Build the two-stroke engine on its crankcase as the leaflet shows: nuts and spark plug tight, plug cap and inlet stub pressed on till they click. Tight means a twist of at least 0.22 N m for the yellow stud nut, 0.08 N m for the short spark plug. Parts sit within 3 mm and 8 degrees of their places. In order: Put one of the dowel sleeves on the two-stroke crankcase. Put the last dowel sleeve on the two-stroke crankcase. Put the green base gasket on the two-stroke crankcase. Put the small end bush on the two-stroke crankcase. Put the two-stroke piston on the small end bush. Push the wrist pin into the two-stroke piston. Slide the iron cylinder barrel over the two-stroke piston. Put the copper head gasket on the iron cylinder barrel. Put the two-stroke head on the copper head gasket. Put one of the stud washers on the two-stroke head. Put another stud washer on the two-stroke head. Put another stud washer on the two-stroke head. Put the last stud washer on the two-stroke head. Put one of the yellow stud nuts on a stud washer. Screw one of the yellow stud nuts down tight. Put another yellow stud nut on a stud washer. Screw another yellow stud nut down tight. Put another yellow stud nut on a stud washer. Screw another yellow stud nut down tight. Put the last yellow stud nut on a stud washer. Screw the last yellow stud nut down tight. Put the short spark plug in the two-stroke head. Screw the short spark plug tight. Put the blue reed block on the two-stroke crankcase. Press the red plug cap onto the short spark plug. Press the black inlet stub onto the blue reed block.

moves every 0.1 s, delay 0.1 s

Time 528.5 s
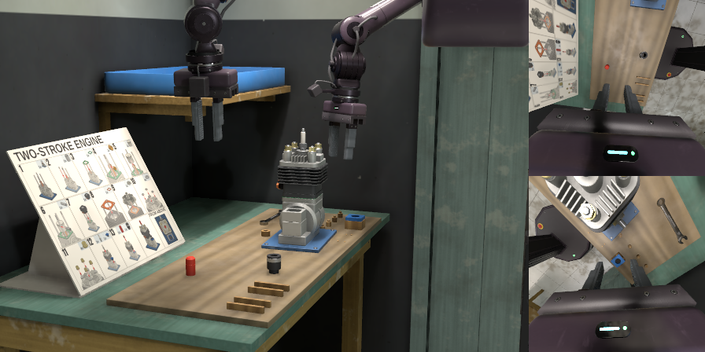C509 R546569719493600494441501581049e610457739 L473543623503599510596500471026e496442552

R522544516498466503500
R520540514499469502500e492514499
R515534510499478501500
R509528505499487501500
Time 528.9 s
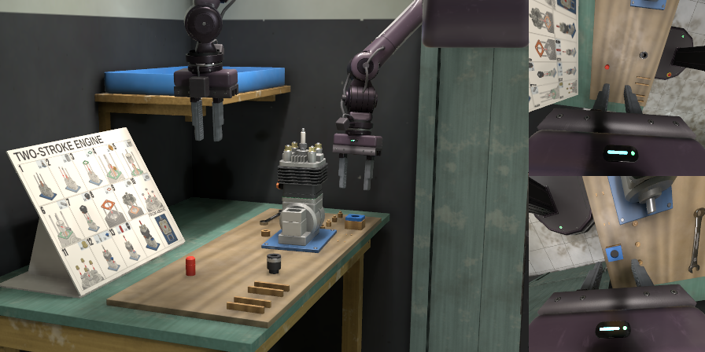C509 R555589727494599488410500544053e610462738 L473543623503599510596500471026e496442552

R504519502500494501500
R502511500
R500505499
R500503498500500500500
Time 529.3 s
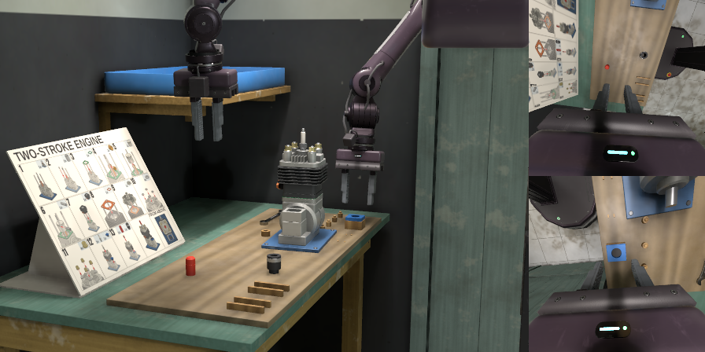C509 R557597728495599487407500536053e605466738 L473543623503599510596500471026e496442552

hold
hold
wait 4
R500498499
hold
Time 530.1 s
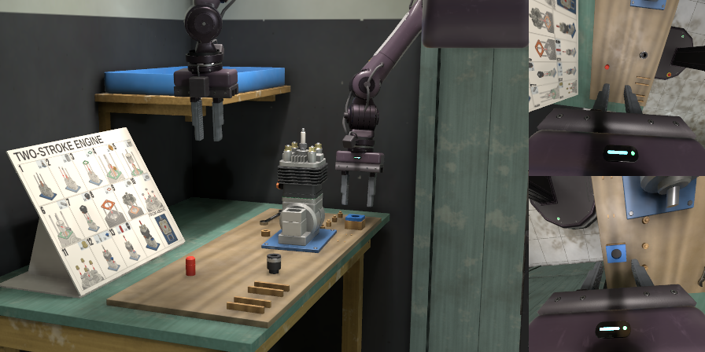C509 R557597728495599487407500536053e605467738 L473543623503599510596500471026e496442552

hold
hold
R501508498
R500517497501501500500
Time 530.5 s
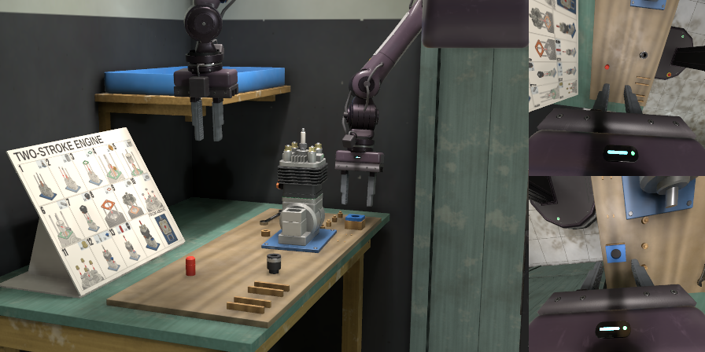C509 R556598728495599487407500536053e605467738 L473543623503599510596500471026e496442552

R500516497
R500510498
R501505498
hold
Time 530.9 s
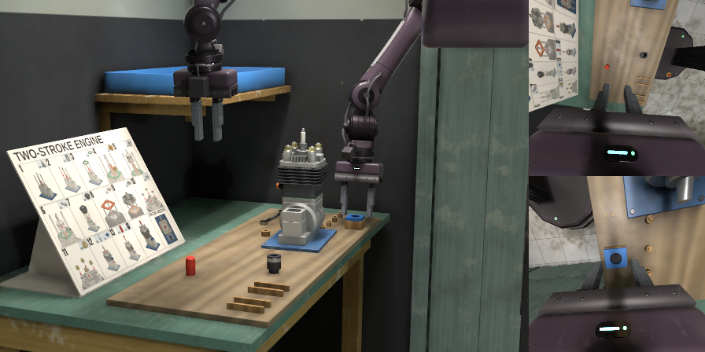C509 R556604727495599487407500537053e601471737 L473543623503599510596500471026e496442552

hold
R501499499500500500475
hold
hold
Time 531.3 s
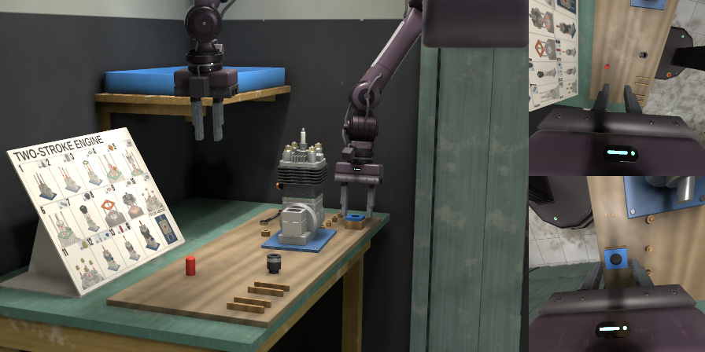C509 R556604727495599487407500537053e601471737 L473543623503599510596500471026e496442552

hold
hold
hold
hold
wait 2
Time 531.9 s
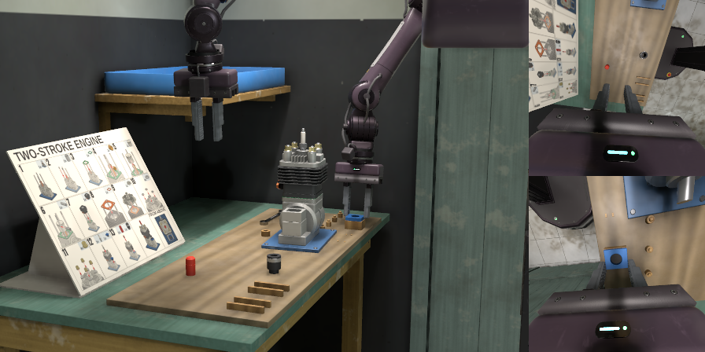C509 R556604727495599487407500537039e601471736 L473543623503599510596500471026e496442552

hold
hold
hold
hold
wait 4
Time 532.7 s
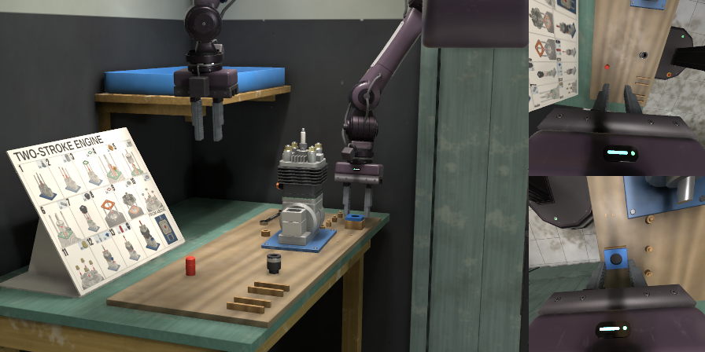C509 R556604727495599487407500537039e601471737 L473543623503599510596500471026e496442552

hold
hold
hold
hold
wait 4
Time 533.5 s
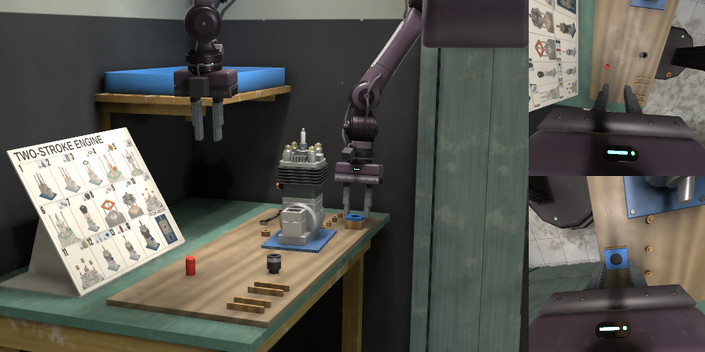C509 R556604727495599487407500537039e601471737 L473543623503599510596500471026e496442552

hold
hold
hold
hold
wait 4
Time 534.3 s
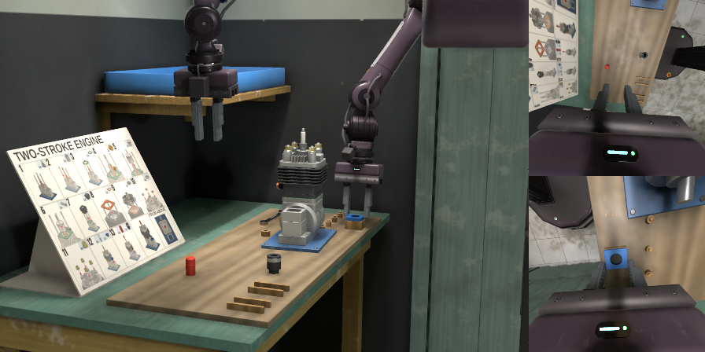C509 R556604727495599487407500537039e601471737 L473543623503599510596500471026e496442552

hold
hold
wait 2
R501493499
R501487499
